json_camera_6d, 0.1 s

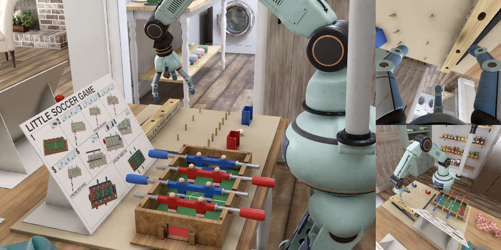R -48 -132 1634, 20 76 62, -86 -17 49, 130, tips 0 -73 147, 63 36 147, -63 36 147. Base. Camera 661, -2 -92 -39
{"arm": {"position": [-0.048, -0.132, 1.634], "rotation": [-0.474, 0.624, -0.621, -0.858, -0.169, 0.486], "gripper": 0.130, "thumb": [0.000, -0.073, 0.147], "index": [0.063, 0.036, 0.147], "middle": [-0.063, 0.036, 0.147]}, "base": [0.000, 0.000, 0.000]}

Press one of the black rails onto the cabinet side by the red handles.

{"arm": {"position": [-0.055, -0.142, 1.668], "rotation": [-0.358, 0.675, -0.645, -0.912, -0.107, 0.395], "gripper": 0.130, "thumb": [0.000, -0.073, 0.147], "index": [0.063, 0.037, 0.147], "middle": [-0.063, 0.036, 0.147]}, "base": [0.000, 0.000, 0.000]}
